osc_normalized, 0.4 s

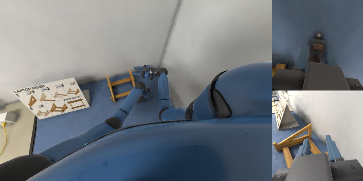R 579 -168 226, 53 82 -21, 84 -48 25, 42. L 408 -238 51, 0 -37 -93, -100 -1 0, 41. Base. Camera 91 -20 851, 44 -14 -89, -31 -95 0

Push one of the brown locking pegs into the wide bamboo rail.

[0.000, 0.000, 0.000, 0.000, 0.000, 0.000, 0.10, -0.002, 0.001, -0.024, 0.000, 0.000, 0.000, 0.98, 0.000, 0.000, 0.000]
